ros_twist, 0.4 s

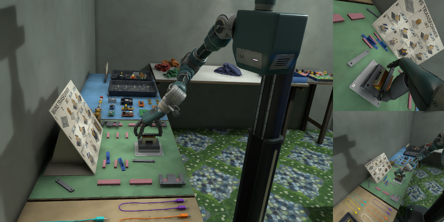R 368 -253 78, -7 -20 -98, 96 -28 -2, 87, tips 15 -3 125, 23 96 127, 6 104 125, -10 40 59, -21 39 53. Base. Camera 897 803 644, -47 -81 -35, -88 48 7

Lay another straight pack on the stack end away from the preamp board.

twist: {linear: {x: 0.020, y: 0.073, z: 0.022}, angular: {x: 0.02, y: -0.01, z: 0.04}}
gripper: {position: 0.072}
thumb: {thumb_x: 0.000, thumb_y: 0.000, thumb_z: 0.000}
index: {index_x: 0.000, index_y: 0.000, index_z: 0.000}
middle: {middle_x: 0.000, middle_y: 0.000, middle_z: 0.000}
ring: {ring_x: -0.002, ring_y: 0.004, ring_z: -0.005}
little: {little_x: -0.001, little_y: 0.003, little_z: -0.005}
cmd_vel: {linear: {x: 0.000, y: 0.000}, angular: {z: 0.000}}
